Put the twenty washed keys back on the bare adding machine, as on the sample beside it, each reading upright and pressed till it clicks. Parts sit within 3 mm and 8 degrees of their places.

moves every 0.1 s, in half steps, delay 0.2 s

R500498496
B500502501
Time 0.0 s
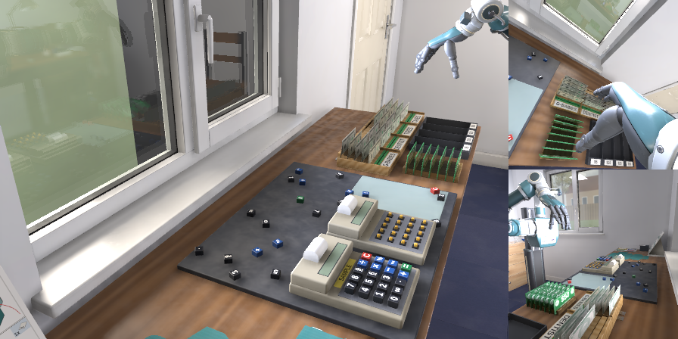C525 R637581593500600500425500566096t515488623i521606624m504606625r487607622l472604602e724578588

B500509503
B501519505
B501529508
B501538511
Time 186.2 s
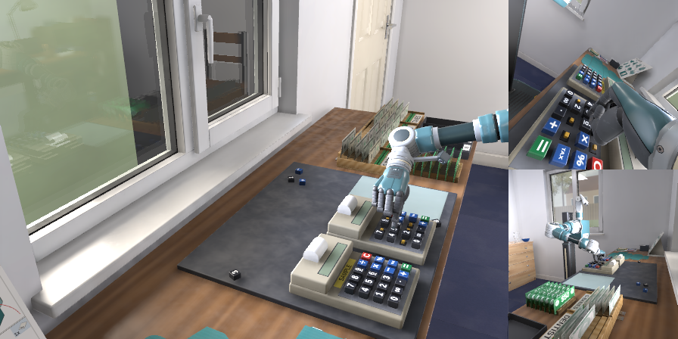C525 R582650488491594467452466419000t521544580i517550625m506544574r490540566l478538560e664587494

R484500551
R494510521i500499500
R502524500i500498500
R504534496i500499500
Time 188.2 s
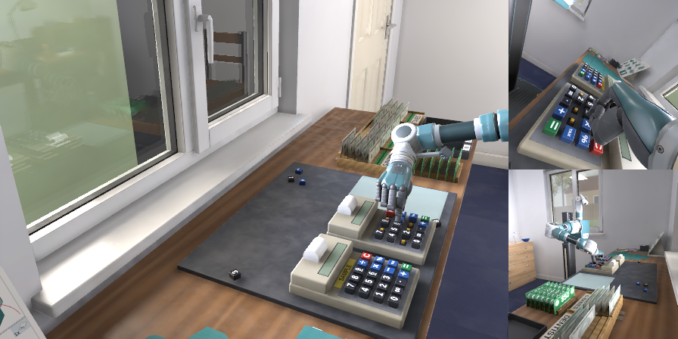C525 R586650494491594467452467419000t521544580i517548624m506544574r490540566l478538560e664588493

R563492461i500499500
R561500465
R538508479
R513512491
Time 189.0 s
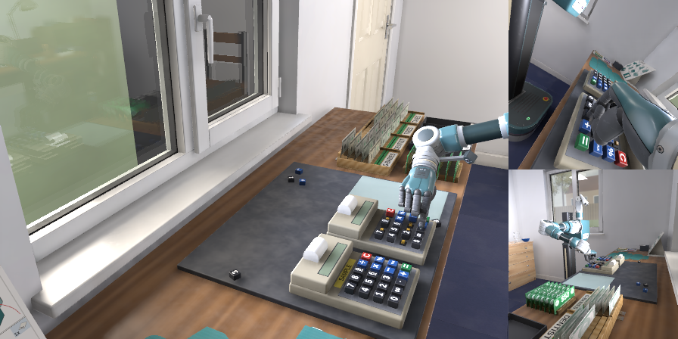C525 R598650487491594467453466419000t521544580i517547624m506544574r490540566l478538560e676582488

R500508500
R502488502i500501500
R512484521
R521488538
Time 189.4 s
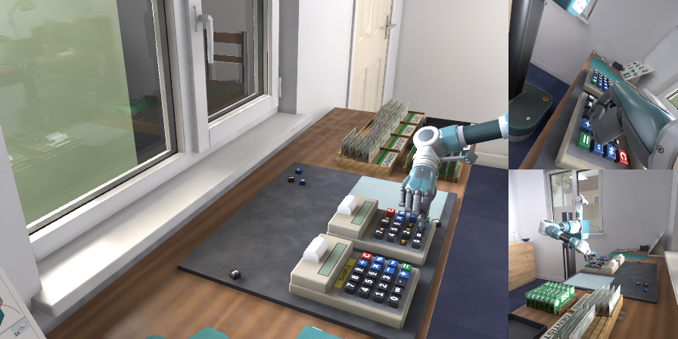C525 R599650487491594467452466419000t521544580i517549625m506544574r490540566l478538560e676582488

R519500533i500498500
R509508511
R502524498
R500536496i500501500
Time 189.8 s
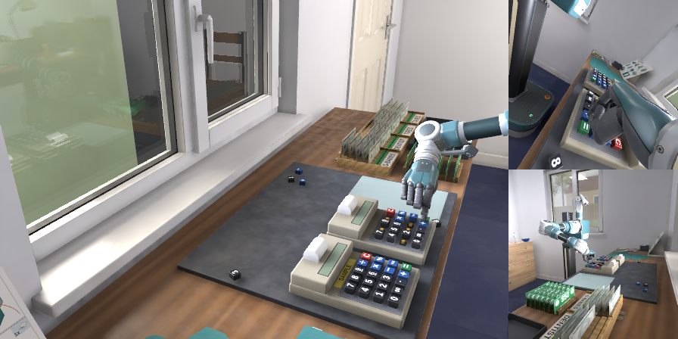C525 R602649493491594467452467419000t521544580i517548624m506544574r490540566l478538560e676582488

R502534498i500501500
R502530500
R502510500i500501501
R502490498
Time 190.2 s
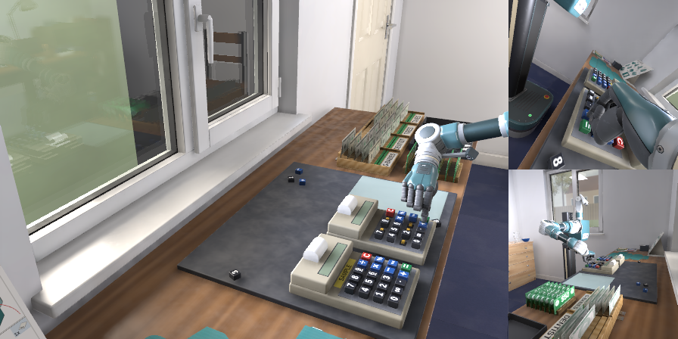C525 R602650493490594466453466419000t521544580i517547624m506544574r490540566l478538560e675583489

R500486496i500499500
R498486494i499500500
Ri500501500
hold
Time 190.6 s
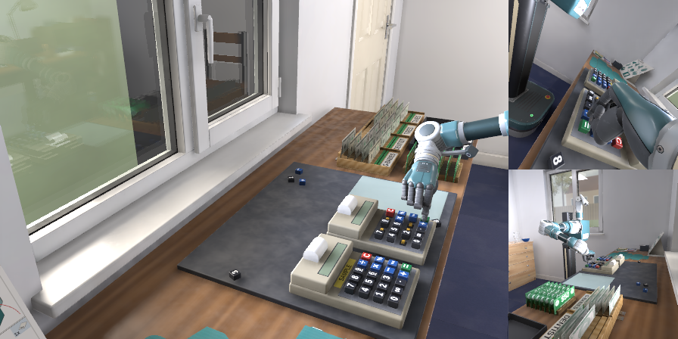C525 R602649493491594467452467419000t521544580i517548624m506544574r490540566l478538560e676582488

hold
R477496510500500502500i500502501
R452494524i499502501
R436496531
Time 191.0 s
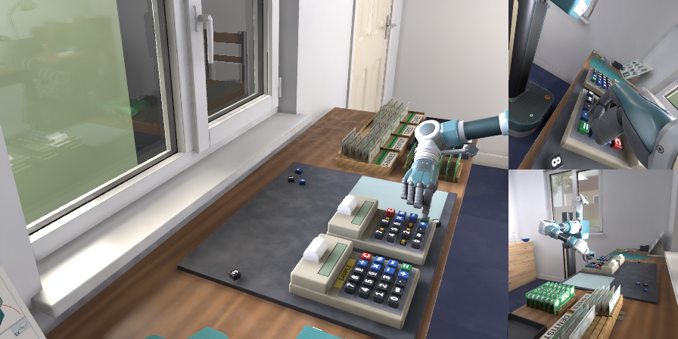C525 R600648494491594467452467419000t521544580i518546624m506544574r490540566l478538560e675583489

R440502529
R463506517
R488512505
R502526498
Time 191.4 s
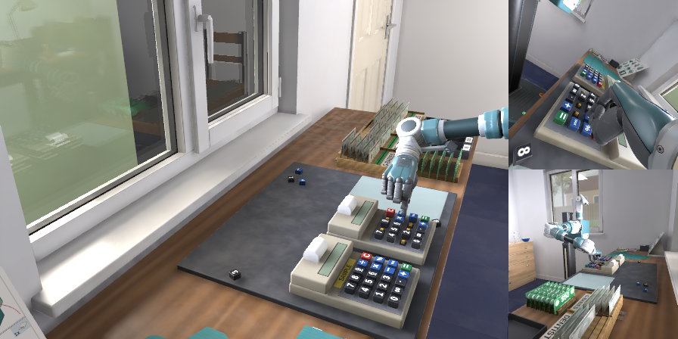C525 R589648500490594467453466419000t521544580i517548625m506544574r490540566l478538560e667587493

R502536496
R502534496
R502528498
R502508498
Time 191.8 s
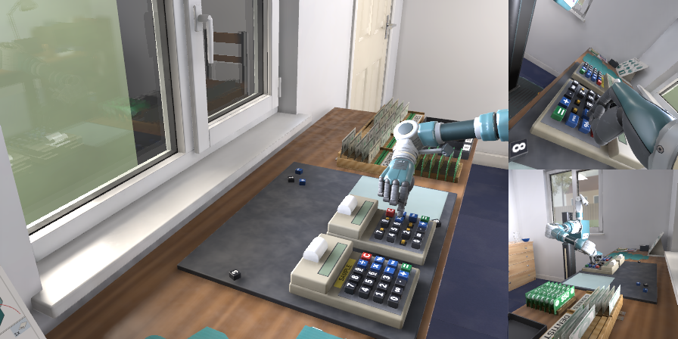C525 R589650500489594467453465419000t521544580i517547624m506544574r490540566l478538560e664588493

R500488502
R489484533
R481486562
R484498549
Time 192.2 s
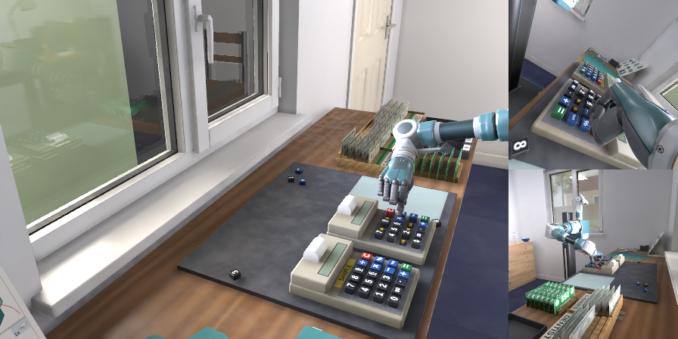C525 R589649501490594467453466419000t521544580i517548625m506544574r490540566l478538560e664589493

R493508519
R500524500
R502534496
R502534498
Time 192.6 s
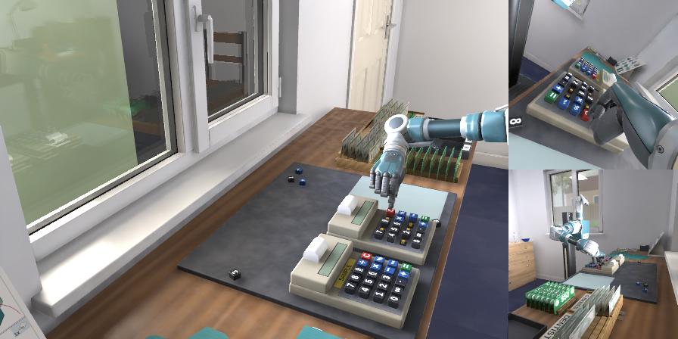C525 R586650510490594467453466419000t521544580i517548625m506544574r490540566l478538560e657592496

R502528498
R502508496
R506488494
R525484480
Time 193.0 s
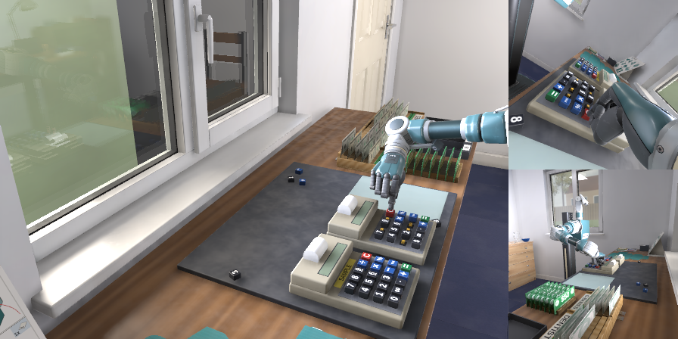C525 R586650510489594466453465419000t521544580i517549625m506544574r490540566l478538560e656592496

R546486470i500499500
R540496475
R517506489
R500526498
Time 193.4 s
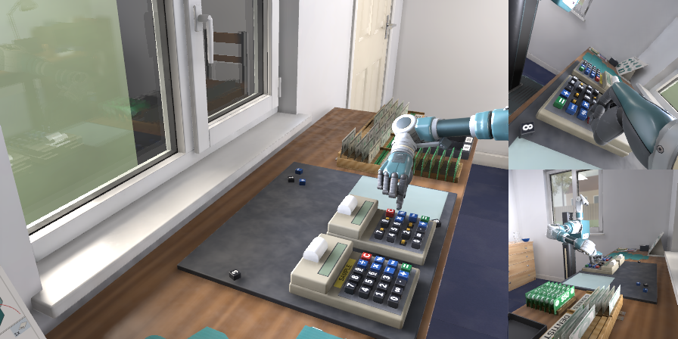C525 R592648507490594467453467418000t521544580i517548625m506544574r490540566l478538560e662590494

R498538498
R500532498
R500526498i500502501
R500506498
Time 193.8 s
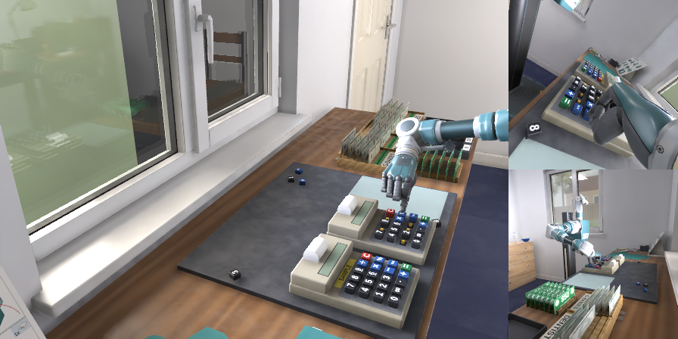C525 R593650506489594467453465419000t521544580i517546624m506544574r490540566l478538560e663590494

R504488496i500502501
R523484482
R544486471
R538496475
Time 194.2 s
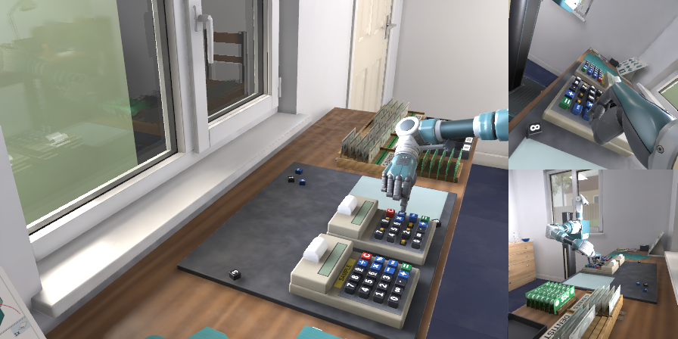C525 R593649506490594467453466419000t521544580i517549625m506544574r490540566l478538560e664589494

R517508489i499500500
R500524498
R498536498
R500532498
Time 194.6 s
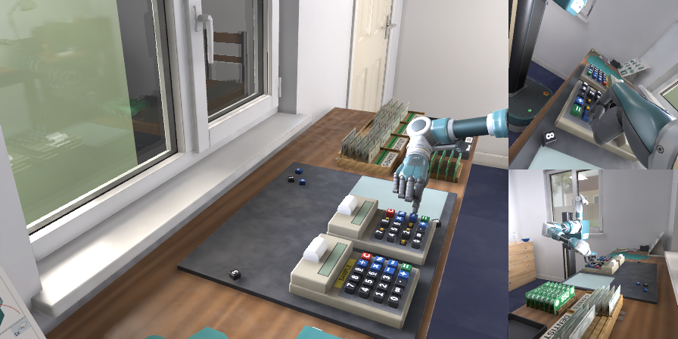C525 R599650503490594467453467418000t521544580i517548625m506544574r490540566l478538560e670586491

R500528498
R500508498
R504486496
R523482484i500499500
